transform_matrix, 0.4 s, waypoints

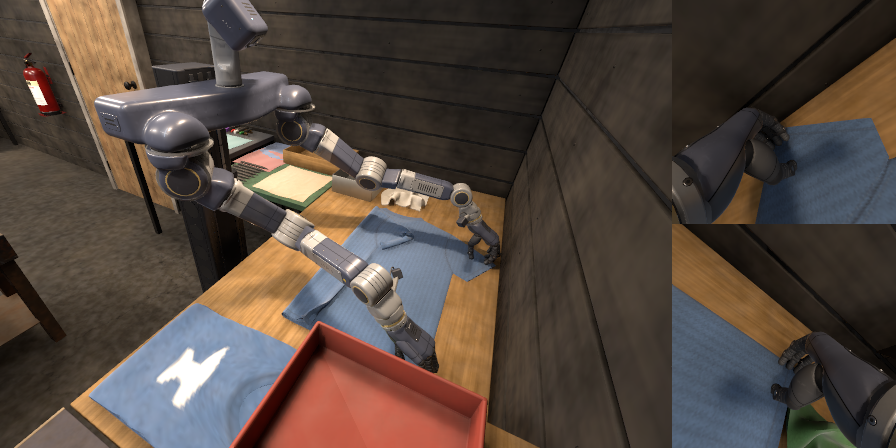R 633 -149 816, 3 0 -100, 100 0 3, 32, tips 15 24 124, 21 70 125, 4 72 125, -12 70 121, -28 72 109. L 736 342 816, 2 0 -100, -100 1 -2, 32, tips 15 -24 124, 21 -71 125, 4 -71 125, -12 -69 122, -28 -71 109. Base. Camera 634 -614 1469, -35 75 -55, 89 45 5
right matrix: 0.001 1.000 0.030 0.633 1.000 -0.001 -0.001 -0.149 -0.001 0.030 -1.000 0.816; gripper: 0.032; thumb: 0.015 0.024 0.124; index: 0.021 0.070 0.125; middle: 0.004 0.072 0.125; ring: -0.012 0.070 0.121; little: -0.028 0.072 0.109
left matrix: -0.006 -1.000 0.024 0.736 -1.000 0.006 0.001 0.342 -0.001 -0.024 -1.000 0.816; gripper: 0.032; thumb: 0.015 -0.024 0.124; index: 0.021 -0.071 0.125; middle: 0.004 -0.071 0.125; ring: -0.012 -0.069 0.122; little: -0.028 -0.071 0.109
base: 0.000 0.000 0.000

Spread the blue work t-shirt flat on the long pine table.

right matrix: 0.000 1.000 0.031 0.629 1.000 0.000 -0.002 -0.149 -0.002 0.031 -1.000 0.813; gripper: 0.003; thumb: 0.017 0.043 0.119; index: 0.021 0.059 0.123; middle: 0.004 0.064 0.124; ring: -0.012 0.064 0.121; little: -0.028 0.067 0.109
left matrix: -0.006 -1.000 0.024 0.732 -1.000 0.006 0.001 0.343 -0.001 -0.024 -1.000 0.812; gripper: 0.002; thumb: 0.017 -0.044 0.119; index: 0.020 -0.059 0.123; middle: 0.004 -0.063 0.123; ring: -0.012 -0.063 0.122; little: -0.028 -0.065 0.109
